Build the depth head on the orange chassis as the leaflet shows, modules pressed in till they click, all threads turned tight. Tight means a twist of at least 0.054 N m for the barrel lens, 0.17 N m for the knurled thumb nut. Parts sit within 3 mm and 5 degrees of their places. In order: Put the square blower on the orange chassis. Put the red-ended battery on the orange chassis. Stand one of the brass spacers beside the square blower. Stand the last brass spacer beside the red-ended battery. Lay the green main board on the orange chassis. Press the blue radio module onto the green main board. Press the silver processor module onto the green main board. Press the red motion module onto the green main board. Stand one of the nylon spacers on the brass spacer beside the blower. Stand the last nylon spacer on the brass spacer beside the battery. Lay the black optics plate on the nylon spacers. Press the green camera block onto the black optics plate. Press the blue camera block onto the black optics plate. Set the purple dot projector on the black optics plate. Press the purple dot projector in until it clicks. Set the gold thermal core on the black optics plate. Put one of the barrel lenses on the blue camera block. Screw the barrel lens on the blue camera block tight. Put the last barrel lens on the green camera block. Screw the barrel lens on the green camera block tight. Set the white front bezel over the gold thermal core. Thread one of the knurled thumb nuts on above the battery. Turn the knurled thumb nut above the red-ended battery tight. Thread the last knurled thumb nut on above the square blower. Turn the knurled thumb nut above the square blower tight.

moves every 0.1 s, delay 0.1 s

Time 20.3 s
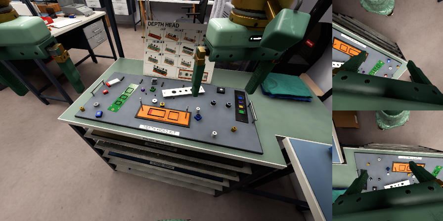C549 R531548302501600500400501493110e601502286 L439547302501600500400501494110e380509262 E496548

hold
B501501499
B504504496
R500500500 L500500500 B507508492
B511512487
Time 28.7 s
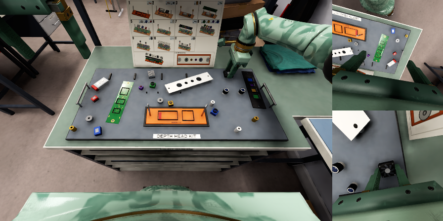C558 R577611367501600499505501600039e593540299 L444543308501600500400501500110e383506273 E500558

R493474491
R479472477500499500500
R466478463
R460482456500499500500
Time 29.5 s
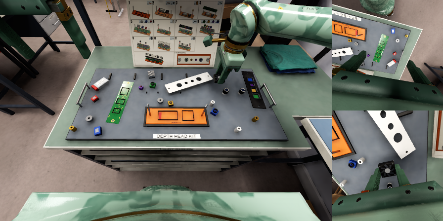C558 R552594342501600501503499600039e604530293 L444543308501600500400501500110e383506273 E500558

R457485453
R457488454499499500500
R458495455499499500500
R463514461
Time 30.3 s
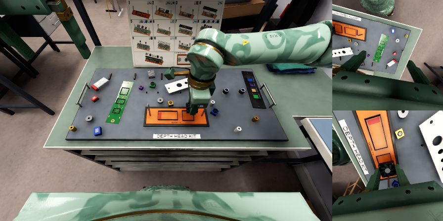C558 R524599311501600500500500600039e594533299 L444543308501600500400501500110e383506273 E500558

R498512497
R500506500
hold
hold
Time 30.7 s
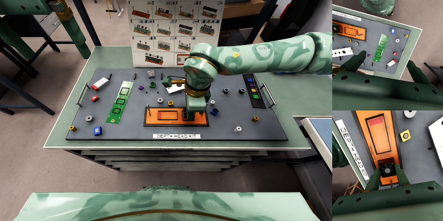C558 R522605309500600500500500600039e592537300 L444543308501600500400501500110e383506273 E500558

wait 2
R499502499
R499504499501499501500
R499505499
R500505499
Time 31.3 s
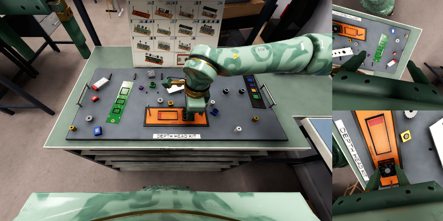C558 R522606309500600501499499600039e592537299 L444543308501600500400501500110e383506273 E500558

R500505500
R500504500
R500503500
hold
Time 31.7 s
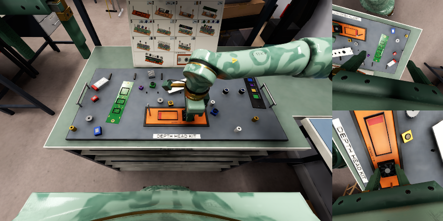C558 R521608309500600501499499600039e592539299 L444543308501600500400501500110e383506273 E500558

hold
hold
R500500499500500500500
R500499499500500500510
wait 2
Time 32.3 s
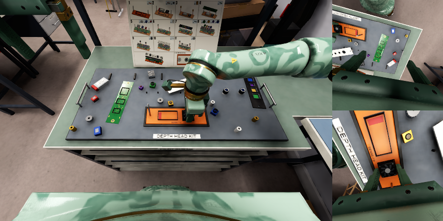C558 R521608309500600501499499600049e592539300 L444543308501600500400501500110e383506273 E500558

hold
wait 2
R501488500
R504474501
R514463504
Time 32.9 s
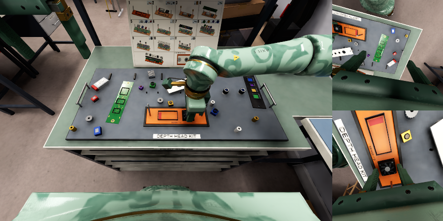C558 R522604309500600501499499600049e592538299 L444543308501600500400501500110e383506272 E500558

R525458507
R535461510
R543466512
R548475514
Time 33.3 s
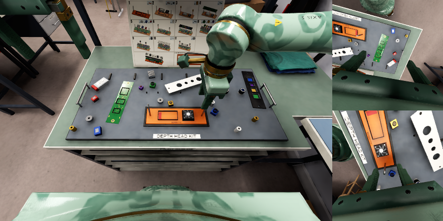C558 R534588313500600501499499600049e602527294 L444543309501600500400501500110e383506273 E500558

R552480516
R554483517
R553484516
R553484516
